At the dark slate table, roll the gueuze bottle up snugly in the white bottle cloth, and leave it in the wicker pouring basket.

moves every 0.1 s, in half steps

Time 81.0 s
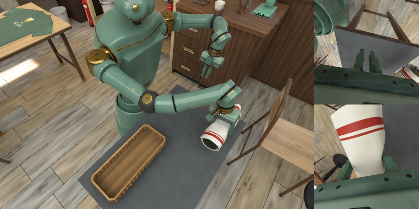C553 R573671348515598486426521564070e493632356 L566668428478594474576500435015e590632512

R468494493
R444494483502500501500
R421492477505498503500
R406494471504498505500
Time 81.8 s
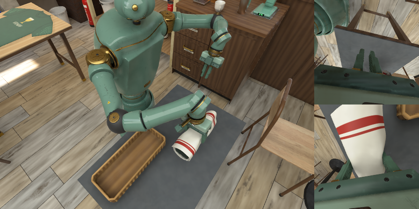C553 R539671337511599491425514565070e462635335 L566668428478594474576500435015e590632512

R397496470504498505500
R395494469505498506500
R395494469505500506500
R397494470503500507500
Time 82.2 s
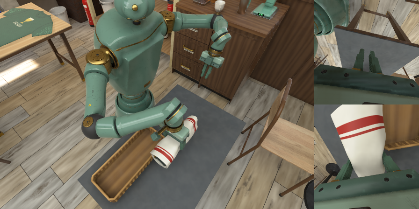C553 R516671330507600495424509564070e441635330 L565668428478594474576500435015e590632512

R397494470503500507500
R397494470504498505500
R395494469504498505500
R397496470504500505500
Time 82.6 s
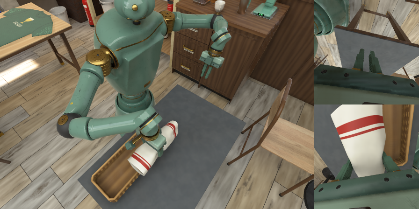C553 R496672324504600497423505564070e420633331 L565668428478594474576500435015e590632512

R398498471504500505500
R407506472504500505500
R419514476
R444516483
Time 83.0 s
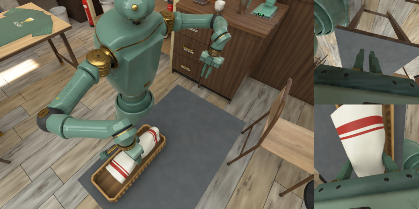C553 R473674316501600500423501564070e403631336 L565668428478594474576500435015e590632512

R468512490499500502500
R487504498
hold
R499492502
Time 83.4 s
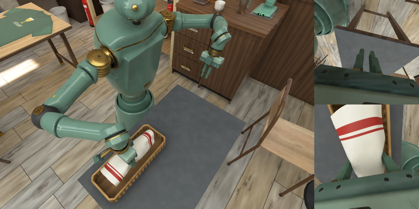C553 R468677315500600500423500564070e399630338 L565668428478594474576500436015e590632512

hold
hold
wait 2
R499492504
hold
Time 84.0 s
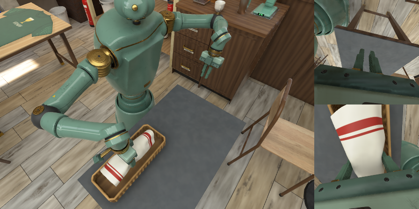C553 R468677315500600500423500564070e399630338 L565668428478594474576500435015e590632512

hold
hold
hold
R500508500
R500524500
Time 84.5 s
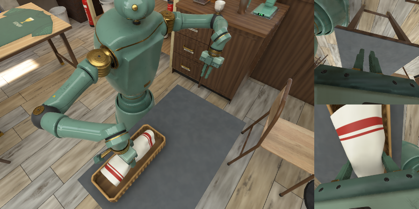C553 R468679315500600500423500564070e399630338 L565668428478594474576500435015e590632512

R500544500
R498556499
R497550501
R499534502
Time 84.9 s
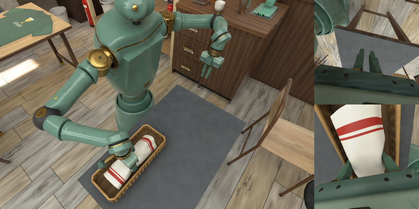C553 R468690315500600500423500564070e399633338 L565668428478594474576500435015e590632512

R499518502
R499512502
hold
hold
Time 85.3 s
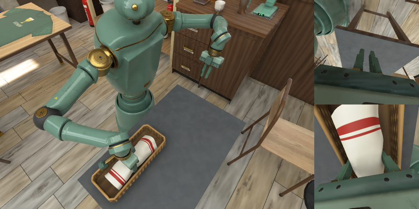C553 R468692315501600500423501564070e399633338 L565668428478594474576500436015e590632512

hold
hold
R498510503502500501518
hold
hold
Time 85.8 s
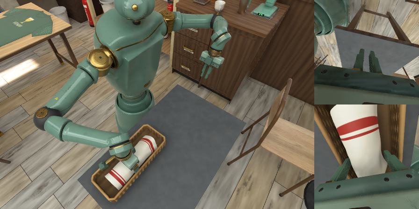C553 R468693315501600500423500564088e399634338 L565668428478594474576500435015e590632512

hold
R499494502
R496484502
R495470504
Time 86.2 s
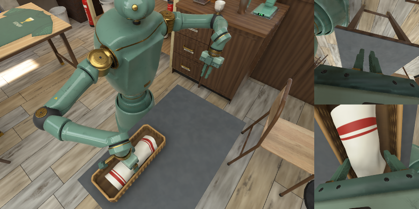C553 R468691315500600500423500564088e399633338 L565668428478594474576500435015e590632512

R495448504
R493430507500500500505
R488422511
R481420516500500500512
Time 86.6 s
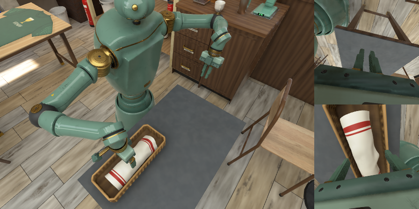C553 R466676317501600500423501564105e397630339 L565668428478594474576500435015e590632512

R475420522
R471426524502500501505
R479446520
R486468513
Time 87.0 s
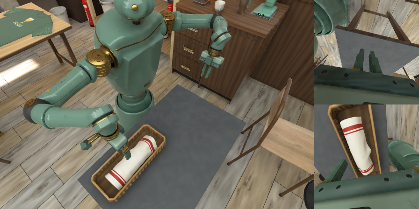C553 R461662321501600500423501564110e393626341 L565668428478594474576500435015e590632512

R494486505
hold
hold
R499500502
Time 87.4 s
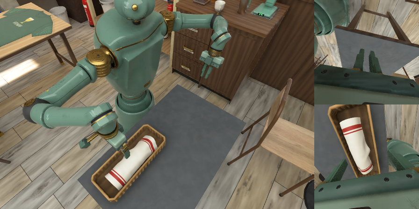C553 R461661321500600500423500564110e393626341 L565668428478594474576500435015e590632512

hold
hold
hold
hold
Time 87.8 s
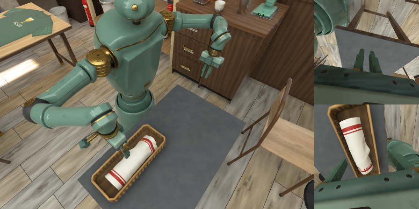C553 R460661321500600500423500564110e393625341 L565668428478594474576500435015e590632512

hold
hold
hold
hold
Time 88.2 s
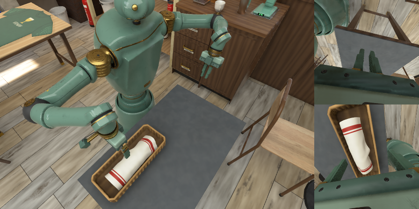C553 R460661321500600500423500564110e393625341 L565668428478594474576500435015e590632512

done
